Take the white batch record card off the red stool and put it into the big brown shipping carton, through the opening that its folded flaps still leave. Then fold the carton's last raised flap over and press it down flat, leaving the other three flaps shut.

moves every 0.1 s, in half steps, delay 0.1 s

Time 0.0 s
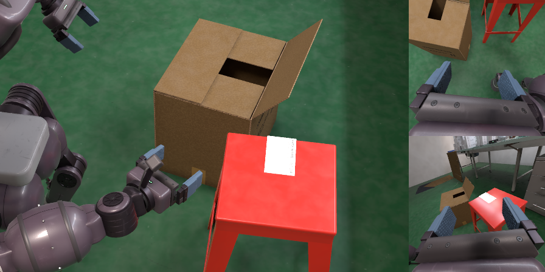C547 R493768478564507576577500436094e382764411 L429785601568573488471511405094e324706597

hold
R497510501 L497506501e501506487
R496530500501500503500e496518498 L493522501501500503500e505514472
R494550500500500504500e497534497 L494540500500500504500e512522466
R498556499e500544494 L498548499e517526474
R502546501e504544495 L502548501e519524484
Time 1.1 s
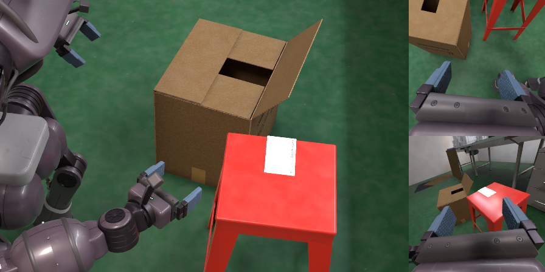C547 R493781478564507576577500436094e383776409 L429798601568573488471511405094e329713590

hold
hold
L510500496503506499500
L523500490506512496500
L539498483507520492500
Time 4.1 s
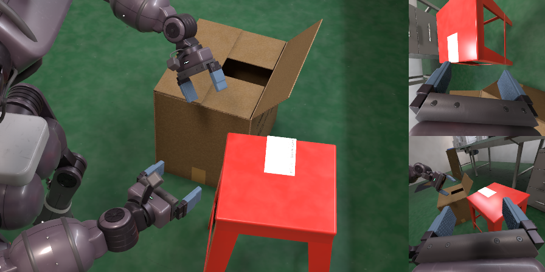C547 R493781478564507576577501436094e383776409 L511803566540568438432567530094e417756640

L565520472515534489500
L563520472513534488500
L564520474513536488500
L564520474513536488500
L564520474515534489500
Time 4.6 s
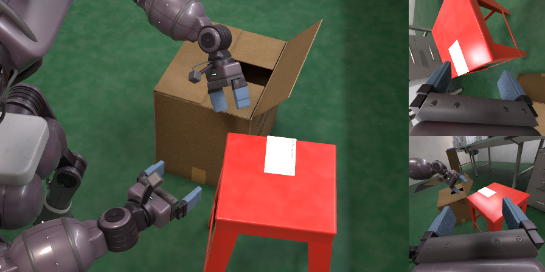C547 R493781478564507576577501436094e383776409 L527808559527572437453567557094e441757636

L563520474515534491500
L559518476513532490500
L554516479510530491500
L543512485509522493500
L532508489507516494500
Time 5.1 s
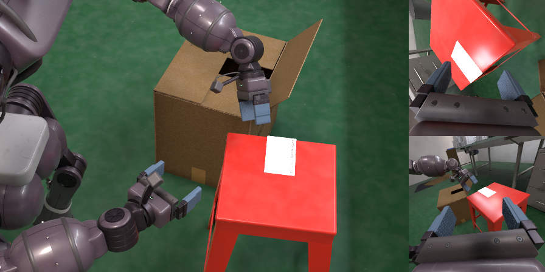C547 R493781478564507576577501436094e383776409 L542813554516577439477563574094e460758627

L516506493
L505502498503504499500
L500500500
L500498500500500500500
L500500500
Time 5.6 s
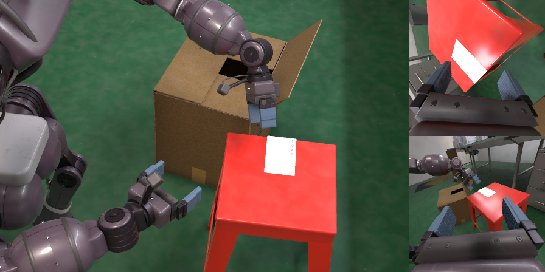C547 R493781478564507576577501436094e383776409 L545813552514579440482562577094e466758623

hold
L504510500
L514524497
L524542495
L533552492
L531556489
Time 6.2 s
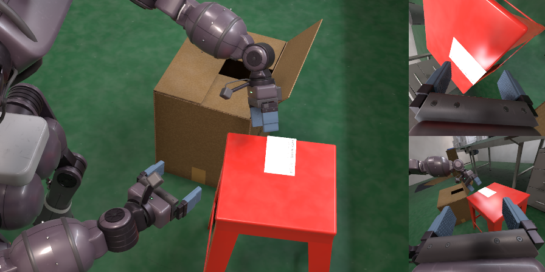C547 R493781478564507576577501436094e383776409 L548818552514579440482562576094e467760620

L526550485
L518542482
L512532481
L503526486
L501516492
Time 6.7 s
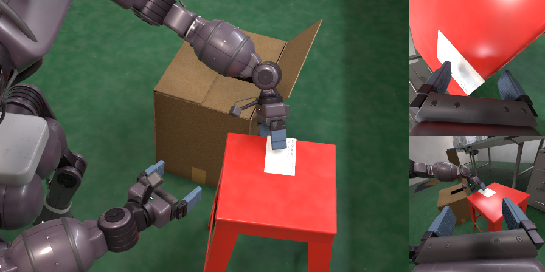C547 R493781478564507576577501436094e383776409 L554829548514579440482562576094e472764609

L502510496
hold
hold
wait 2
L499504502
L499506502
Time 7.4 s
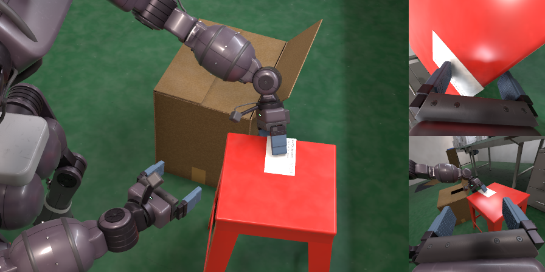C547 R493781478564507576577501436094e383776409 L554832547514579440482562576094e472765607

L500508500
L500508500
L494508504
L489508511
L482508517
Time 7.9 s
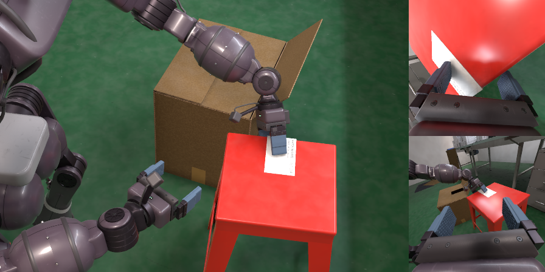C547 R493781478564507576577501436094e383776409 L554832547515578439482563576094e472765606

L481508520
L478508523
L476508527
L474508528
L474506526
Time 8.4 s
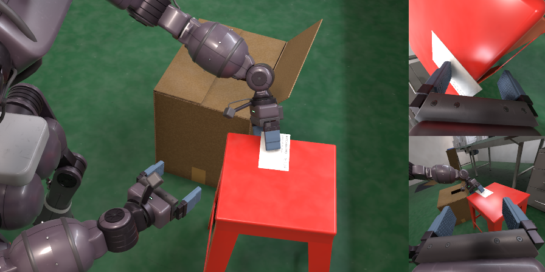C547 R493781478564507576577501436094e383776409 L550832552515578439482563575094e468766611

L472508526
L474508526
L475508524
L478508523
L481508520
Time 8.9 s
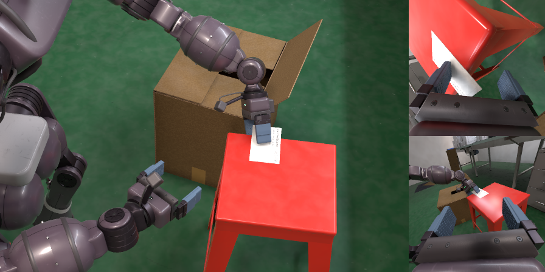C547 R493781478564507576577501436094e383776409 L544832557515578439482563576094e462765617

L482506517
L487506510
hold
hold
L499498502500502500497
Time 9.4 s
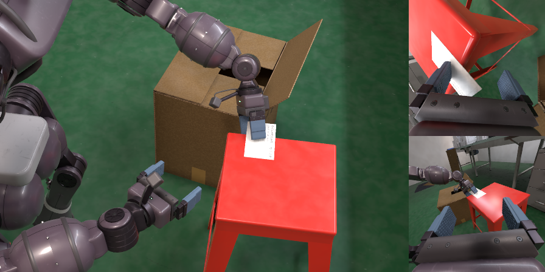C547 R493781478564507576577501436094e383776409 L541832560515578439482563576094e460764619

L500490500494502498487
L503480497481500492500
L505474493472498489485
L507476492465498486500
L510474491463500485489
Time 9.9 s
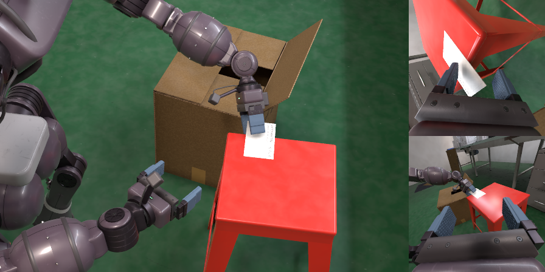C547 R493781478564507576577501436094e383776409 L542828560519568429486573567070e457766619

L509476493463500485500
L509472495463498485489
L509474495463498485500
L507474494463498485493
L507476494467500486500
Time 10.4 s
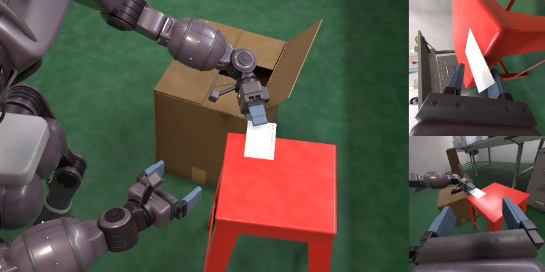C547 R493781478564507576577501436094e383776409 L544822558527539412497592540041e452772613

L504482495474500489500
L505490498485500494500
hold
hold
L500500500500500500460
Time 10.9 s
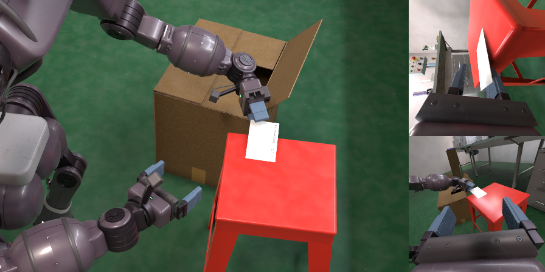C547 R493781478564507576577501436094e383776409 L545819558529523407503597525040e451775607

hold
hold
hold
hold
hold
hold
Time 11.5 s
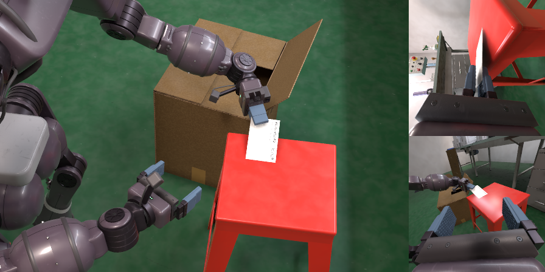C547 R493781478564507576577501436094e383776409 L545819558529523407503597525002e451775607

hold
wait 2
L500488511504500500500
L502474522507500499500
L505460536512500498500
R500500500 L505458541511500500500
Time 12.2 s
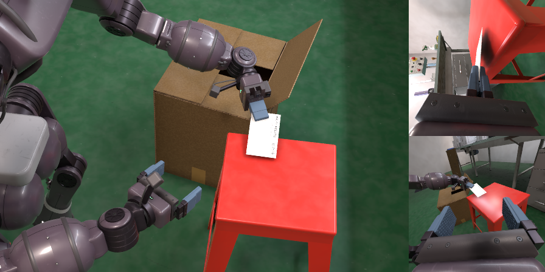C547 R493781478564507576577501436094e383776409 L546815561529526408503596528000e451774610

L506458539511500500500
L503466529509500499500
L501480518
hold
hold
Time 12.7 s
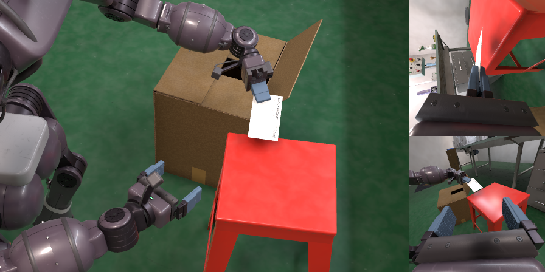C547 R493781478564507576577501436094e383776409 L546807568529532410504594535000e449769619

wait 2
L500496517507500499500
L497490535516498498500e493476538
L495482561527498498500
R500500500 L492480572533498498500
L495476582538498498500
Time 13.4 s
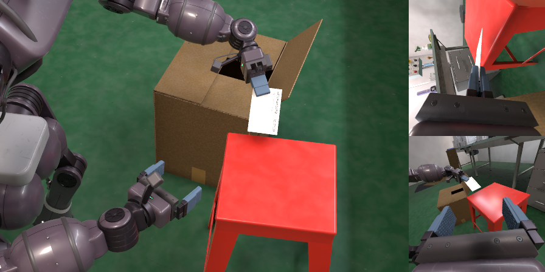C547 R493781478564507576577501436094e383776409 L546805574530541414504590544000e448765625

L493476586540498497500
L495474587540498497500
L493474588540498497500
L493478588538496498500
L493488588538496498500
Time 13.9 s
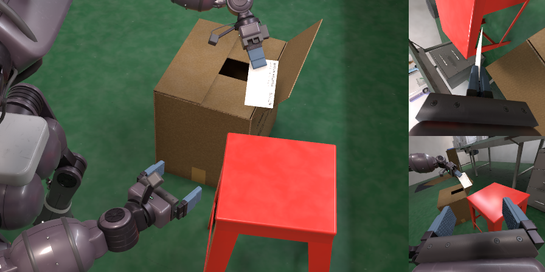C547 R493781478564507576577501436094e383776409 L544799595533566433505570571000e445750642

L494506588538498498500e496442537
L494524588540498497500
L493538588540498497500
L491546587540496497500
L493548588540496497500
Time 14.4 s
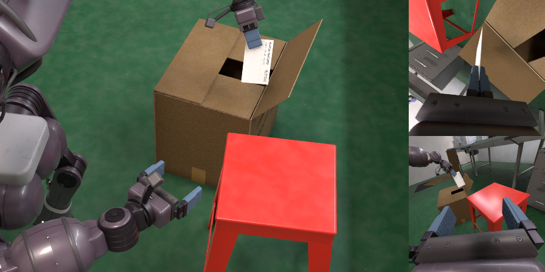C547 R493781478564507576577501436094e383776409 L543801617537584459504542590000e444737650

L493548588539498499500
L493548588539498499500
L494548584538498498500
L495554567531498498500
L498564549522498498500
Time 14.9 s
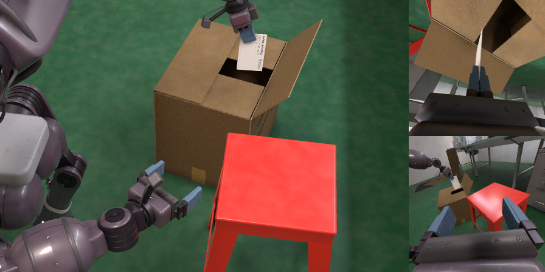C547 R493781478564507576577501436094e383776409 L541813639539592490502510599000e444735651

L500576528513498499500
L502584512
L502590501
L502590496
L502586496
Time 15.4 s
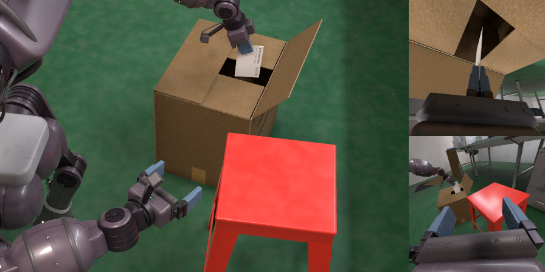C547 R493781478564507576577501436094e383776409 L541832646540592501501499600000e448746643

L503580499
L503568499
L501554498
L501536498
L502524501500500500522
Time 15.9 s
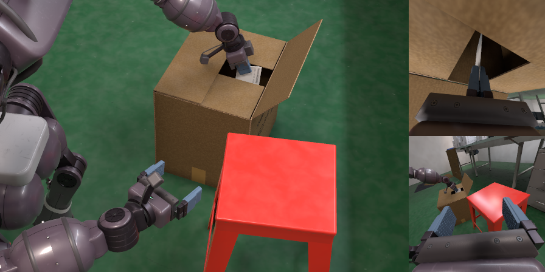C547 R493781478564507576577501436094e383776409 L541851646540592501501499600000e454757631

hold
L500504500
hold
hold
hold
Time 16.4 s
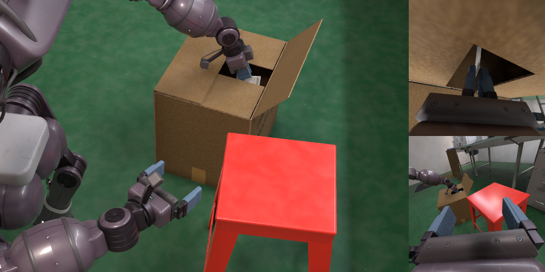C547 R493781478564507576577501436094e383776409 L542854646540592501501499600017e456759628

hold
hold
hold
hold
hold
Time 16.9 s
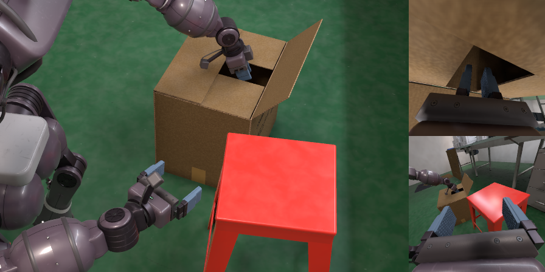C547 R493781478564507576577501436094e383776409 L541855646540592501501499600022e456759628

L495480502
L494456500
L495432491501496498500
R500500500 L506422474501490498494
L519422458501482498500
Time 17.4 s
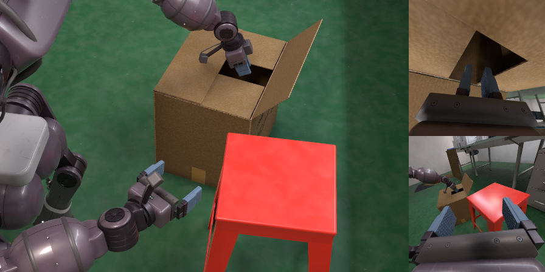C547 R493781478564507576577501436094e383776409 L541847645540592501500499600022e451755635

L536426443501474498491
L543432436499470497500e513494501
L547432433499470497496e523500492
L546432434499470497500
L546432430499470497500
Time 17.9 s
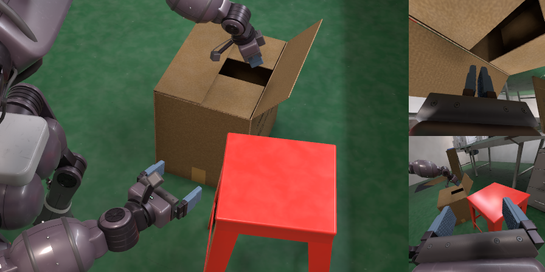C547 R493781478564507576577501436094e383776409 L548828632541591510479499598008e451751638

L547432433499470497500
L547432431501470498492
L545438432501470498500
L546446430501470498500
L547472426499470497500
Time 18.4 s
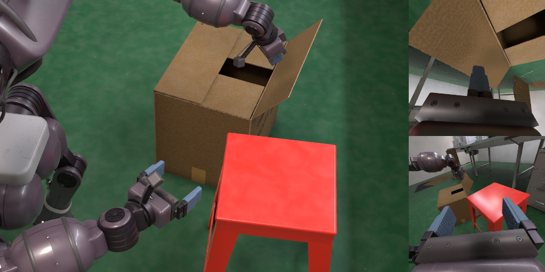C547 R493781478564507576577501436094e383776409 L560811614539590520455500589000e460754631

L550496423499468497500
L549524423501468498500
L546540428501470498500
L540556443501478498500
L533564462501486498500
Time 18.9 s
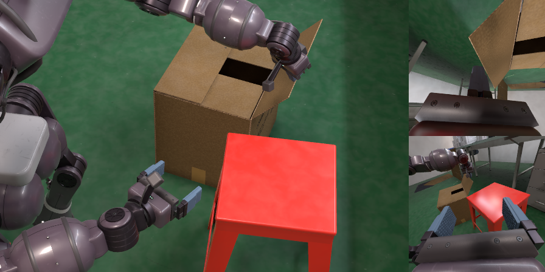C547 R493781478564507576577501436094e383776409 L571812596533590529432501574000e475761612

L522560479
L513548490
L504528500
hold
L500500500
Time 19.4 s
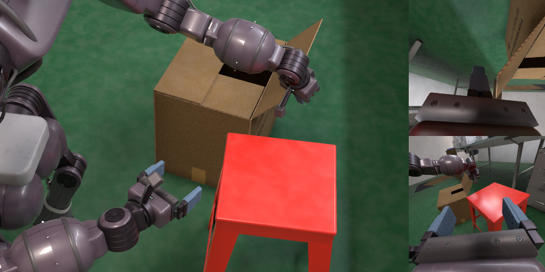C547 R493781478564507576577501436094e383776409 L577825590532590531428502569000e481763599

hold
hold
L487496506498500499500e489500521
L471490512499500497500
L448480522
L434470525499500497500
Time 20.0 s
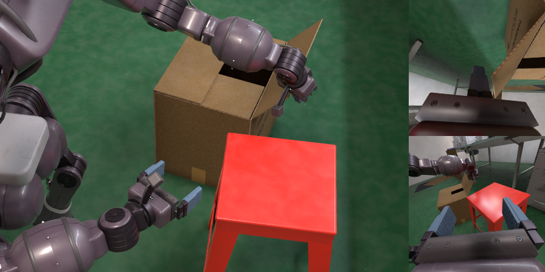C547 R493781478564507576577501436094e383776409 L574824591533589531428503569000e478763603

L420470532
L415476535
L410490535499498502500
L410500537e422496559
L410508537499500497500e418492558
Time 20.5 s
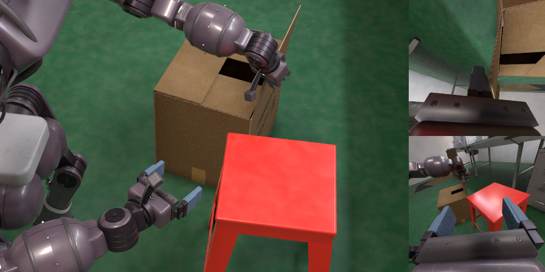C547 R493781478564507576577501436094e383776409 L555818598534589530428504569000e460765619

L410510535499502493500
L411520533496502488500
L418530532496504483500
L424544528494504478500
L431554526493504474500
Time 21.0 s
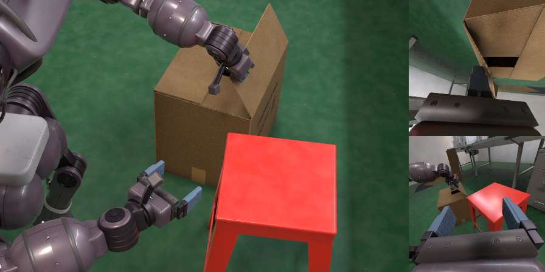C547 R493781478564507576577501436094e383776409 L533822607541587528429511570000e438763631

L439564523493504474500e412508499
L447572519495506474500e425512487
L460572514497504481500
L468570509497502490500
L485552505498502495500
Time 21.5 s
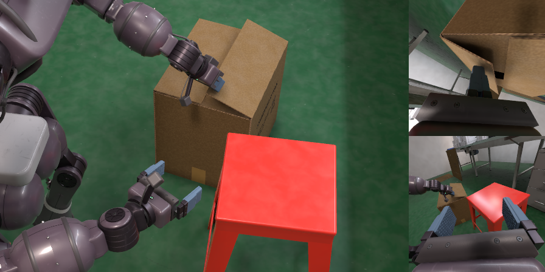C547 R493781478564507576577501436094e383776409 L519838613559578522436528572000e417766630

L492536503
L497518501
L498512499
L500508500
L502506501
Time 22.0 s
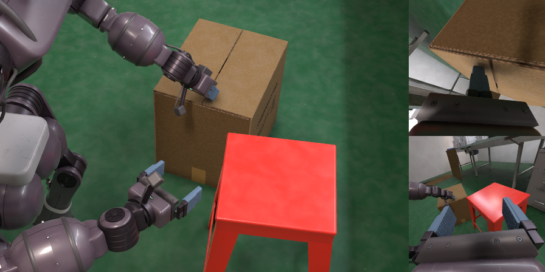C547 R493781478564507576577501436094e383776409 L516846613561577521437530572000e415769626

hold
hold
hold
L493480497
L484456496500500500513
L473434491e468472530
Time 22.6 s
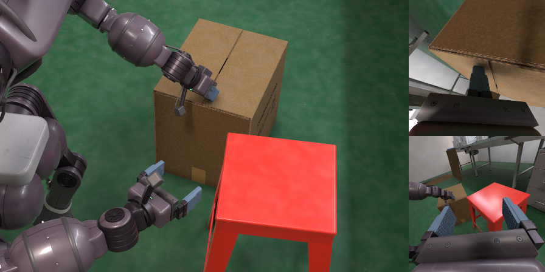C547 R493781478564507576577501436094e383776409 L516846613561577521437530572000e415769626

L468428489500498500536e465468533
L462432487
L462438487500500500540
L462442487500500500535
L462444487500500500540
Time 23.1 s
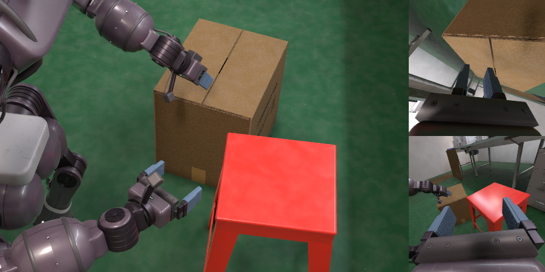C547 R493781478564507576577501436094e383776409 L508829610560577521437530572038e406762633

L460444486500500500529
L462446487500500500528e468474515
L468454489e472476515
L477466493e481482510
L486482497e488490504
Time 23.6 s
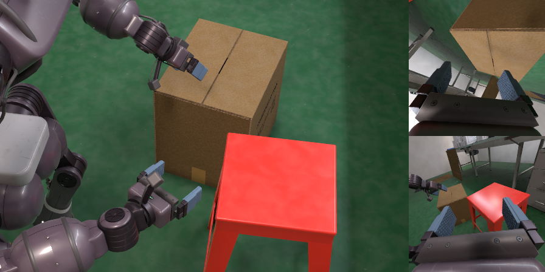C547 R493781478564507576577501436094e383776409 L498816607560577521437530572094e397755637

Le495496502
L500500500
hold
hold
hold
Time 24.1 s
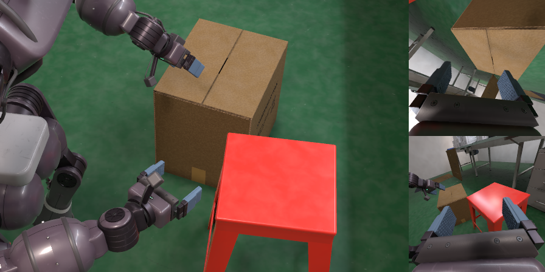C547 R493781478564507576577501436094e383776409 L497813606560577521437530572094e395754637

hold
hold
hold
hold
hold
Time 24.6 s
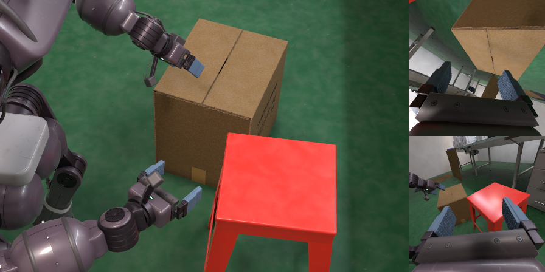C547 R493781478564507576577501436094e383776409 L497813606560577521437530572094e395754637

hold
hold
hold
hold
hold
